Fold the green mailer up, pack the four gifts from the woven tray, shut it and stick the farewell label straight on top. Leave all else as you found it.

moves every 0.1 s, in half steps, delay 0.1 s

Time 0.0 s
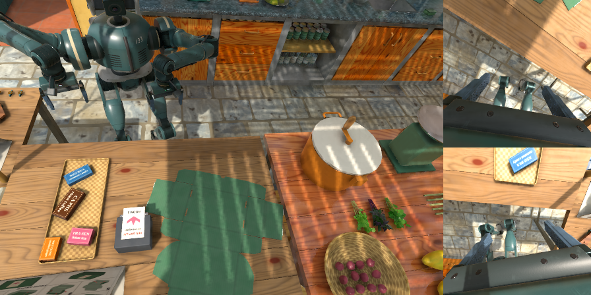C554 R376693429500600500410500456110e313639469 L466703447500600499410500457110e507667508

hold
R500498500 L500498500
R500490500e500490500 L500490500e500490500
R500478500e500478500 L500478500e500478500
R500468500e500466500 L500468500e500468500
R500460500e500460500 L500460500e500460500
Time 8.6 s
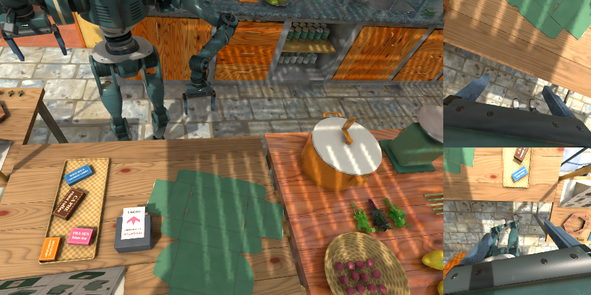C554 R376638428503600500407503464110e311584469 L502710449509595470404500472110e526654534

R487520488503536490500e480508510
R487522488504540488500e480510510
R488526486503544485500e476514510
R486532485504550483500e470520511
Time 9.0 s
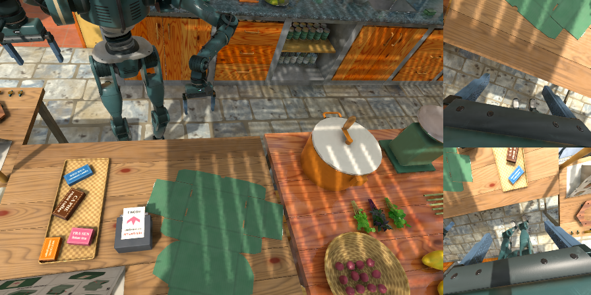C554 R373642426511599500401511489110e307587471 L502710448509595470404500472110e526654534

R483534486508554481500e470524511
R485538487512558479500e467528511 L500500500
R488542486514562478500e467530511
R489546487516566477500
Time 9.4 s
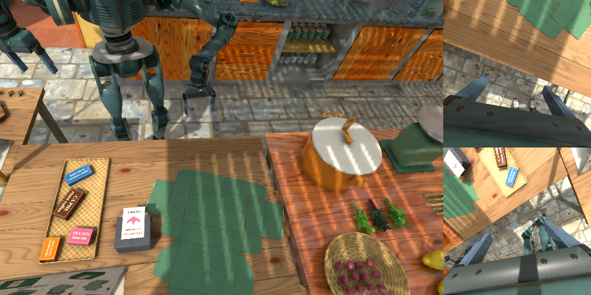C554 R370649423524597499407524528110e301592473 L502710449509595470404500472110e526654534

R493548490520568475500
R496550492524570473500
R501552496528572471500
R507554497534572470500e470546508
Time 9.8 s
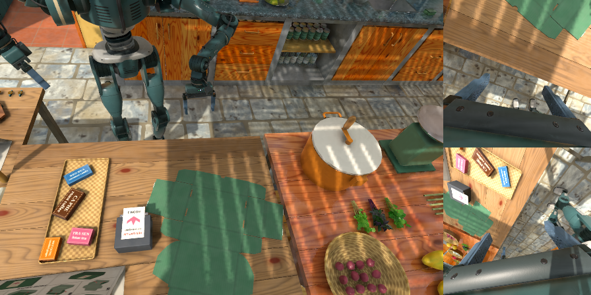C554 R368660420541591497438530573110e294599475 L502710448509595470404500472110e526654534

R512556501538574468500e472552505
R519556504543574467500e473556503
R530552507548572463500e477558501
R541546508556574456500e482564497
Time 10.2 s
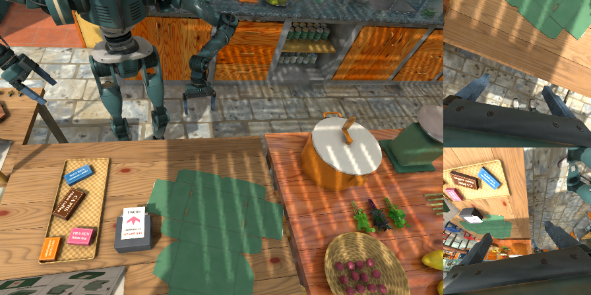C554 R371671420559580494492514599110e287610476 L502710448509595470404500472110e526654534

R557534506564576448500e483572496
R573518498574578438500e487582491
R589500485590582426500e497596480
R597484468604584417500
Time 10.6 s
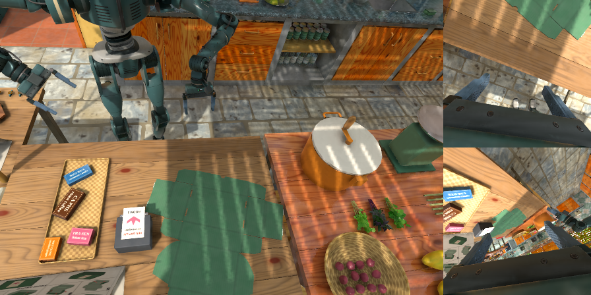C554 R383678421581557487541461582110e284626475 L502710448509595470404500472110e526654534

R591480455608578418500e523600465
R580488447608568425500e535590458
R574502448604560437500
R572524458605554450500
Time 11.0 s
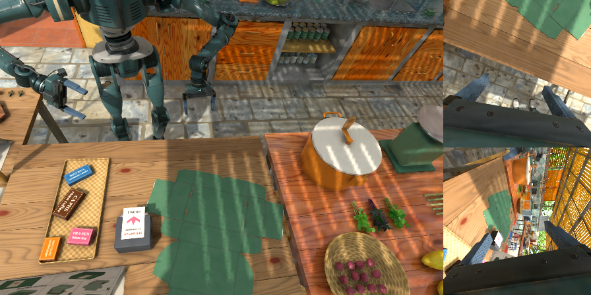C554 R402675413592521467523403501110e288646468 L502710448509595470404500472110e526654534

R575540475606548458500
R578558494604540469500
R580570515603536480500
R579578537600532491500e579534451
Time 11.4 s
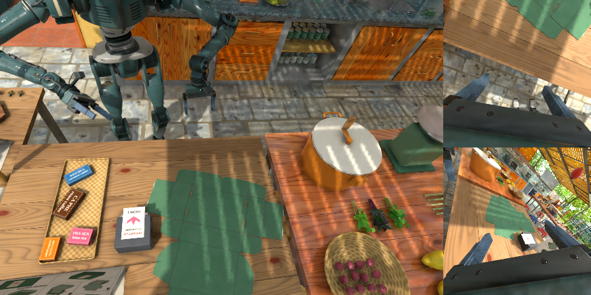C554 R418684407584525453482431430110e301659457 L502710448509595470404500472110e526654534

R575578556596530503500e584522452
R563574567588530514500e585510453
R547566568578532522500e585502457
R531552559565532527500e581494462
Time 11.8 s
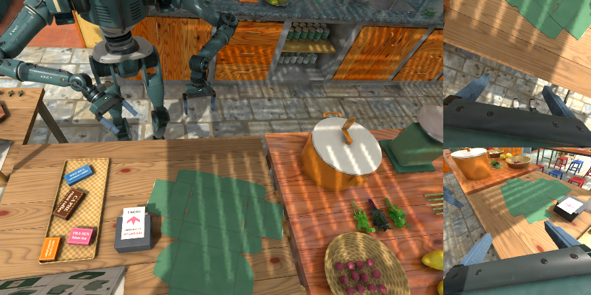C554 R434700418574557463461491408110e319664447 L502710448509595470404500472110e526654534

R517536544551532529500e574488469
R505522528538534530500e566488476
R497512515529536528500e558488480
R492502504521536525500e553488484
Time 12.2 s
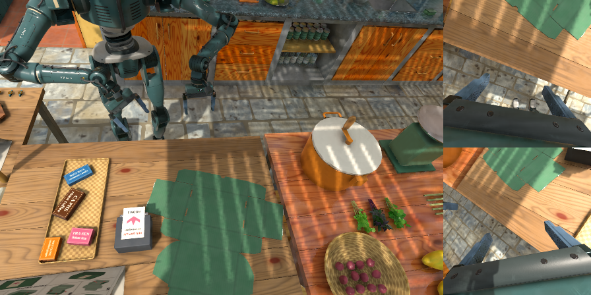C554 R438709428552582475439516423110e334663440 L502710448509595470404500472110e526654534

R489494495514536522500
R488488489509536521500
R488486486506534519500
R488484486504532515500
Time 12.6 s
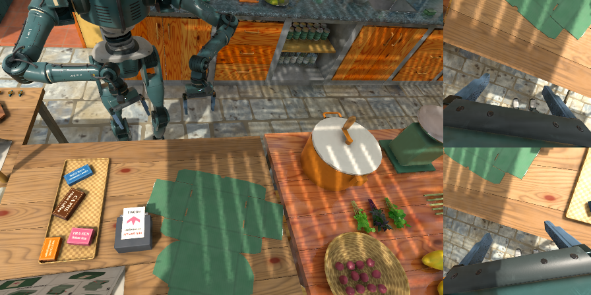C554 R436708427530592475418512444110e344660437 L502710448509595470404500472110e526654534

R488484486502528511500
R491484489500524510500
R491484491499520509500
R492488494500516507500e514500500
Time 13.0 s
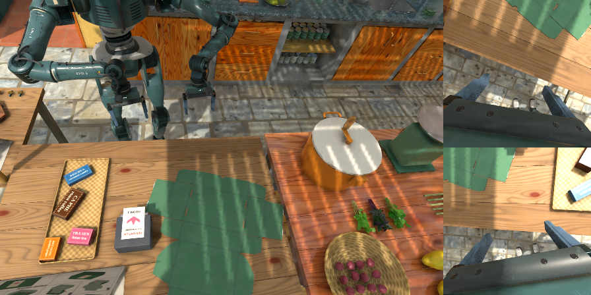C554 R433705424516595472407504463110e350658436 L502710448509595470404500472110e526654534

R493492495501512506500e512504501
R497496498500508503500
R500496497
hold
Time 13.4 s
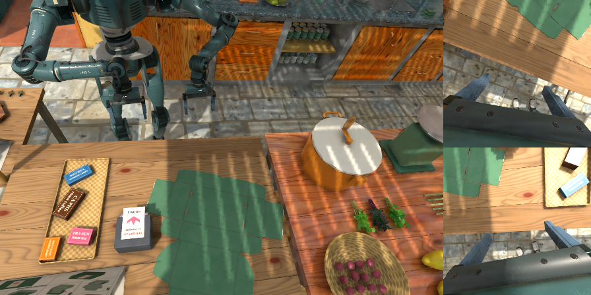C554 R432703424509595471404500472110e352658436 L502710448509595470404500472110e526654534

hold
hold
B501501499
B502503498
B505507495
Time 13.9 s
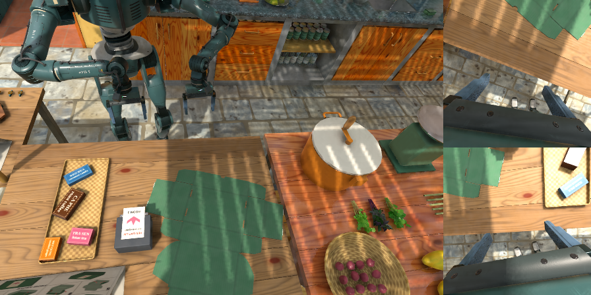C554 R432702423509595470404501472110e353658436 L502710448509595470404500472110e526654534

B509511492
B513514489
B515518486
B518521483
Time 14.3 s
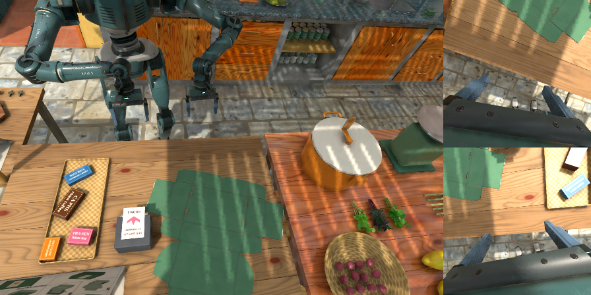C554 R435702421508595470403501475110e355658436 L506710444508595470403500475110e531654530

B520524481
B523527479
B525530477
B528533475
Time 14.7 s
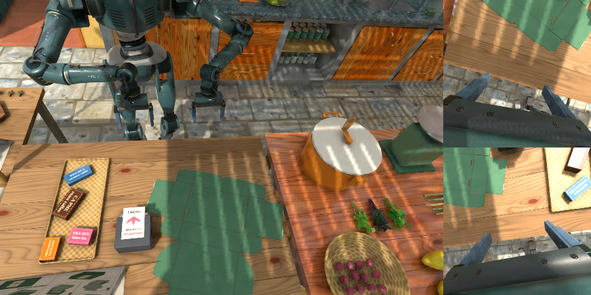C554 R441702415507595470402501481110e362658435 L513710434506595470402500480110e543654519

B529534474
B531535472
B532536471
B533538470
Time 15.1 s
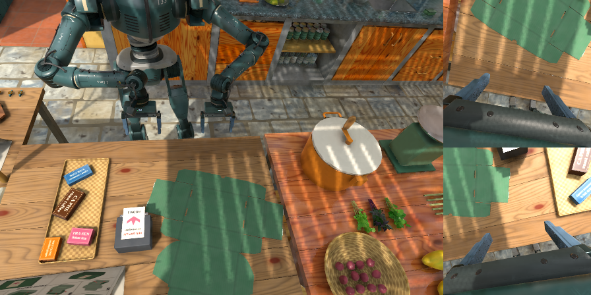C554 R449702407504595469401501488110e372658433 L523710420504595469401500488110e559654503

B533539470
B533539470
B532538470
B532537470
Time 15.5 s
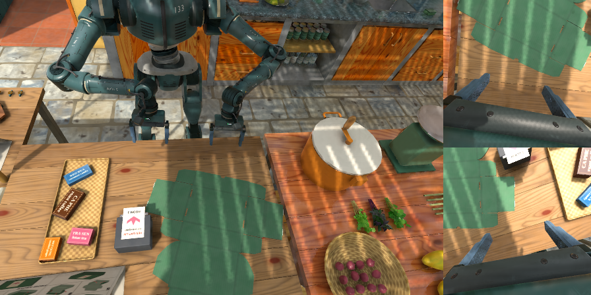C554 R458702397501595469400501497110e382658430 L532710403501595469400500497110e575654483

B532536471
B531536472
B529534474
B527532475
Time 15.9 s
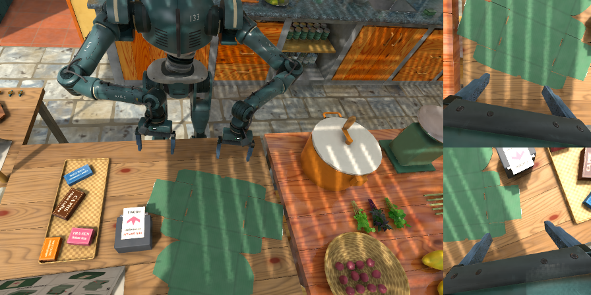C554 R464702387499595469400501506110e392658426 L539710387498595469400500506110e589654462

R499500502 B525529477
B523527479
B520524482
B518521484
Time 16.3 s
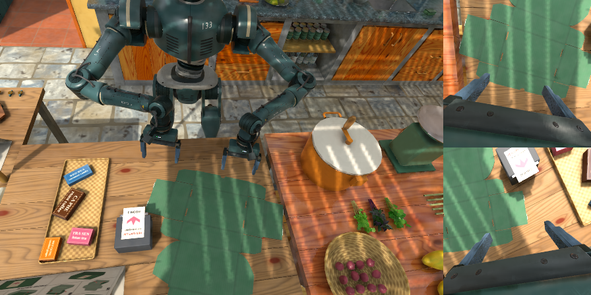C554 R469702379497595469401501513110e400658422 L543710374496595469401500512110e599654445

B515518486
B512514489
B508510492
B505507495
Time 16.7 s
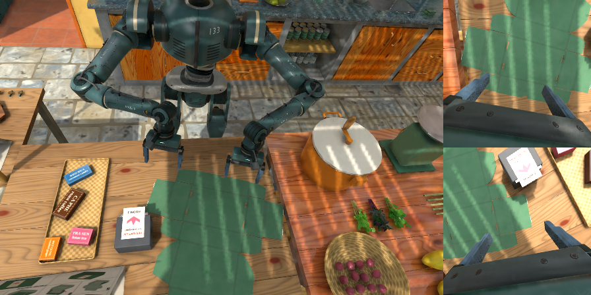C554 R472703373495595469401500516110e405658420 L546710366495595470401500516110e604654434

hold
hold
hold
hold
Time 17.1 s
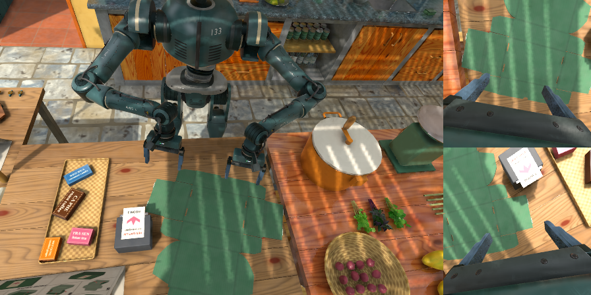C554 R472702373495595469401500517110e406658419 L546710365495595469401500517110e605654431

hold
R537514517506494499460 L492530480506500499500
R574528534510490500460 L483558458508500499500
R591538541513488499460 L477572449511500498500
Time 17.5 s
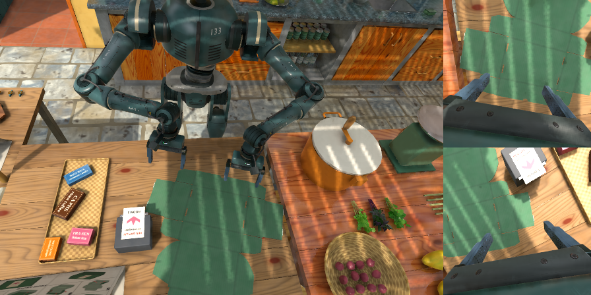C554 R477704376497596472401501514103e408659419 L545714362495596472401500517110e604655430

R590536540513488499460 L480570449511500498500
R589534541513488499460 L479570450511500498500
R587534540513488499460e576514490 L479570450511500498500
R585534539513488499460 L479570450511500498500
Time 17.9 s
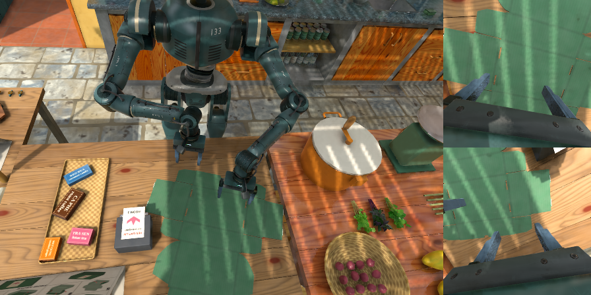C554 R496712384499598481400500506067e423664415 L541729351497598480401500517110e589661422

R585534539513488499460 L479568453510500497500
R587532540511488498460 L487568471506500499500
R585534539511488498460 L494566488
R573542532510488500464 L501552498
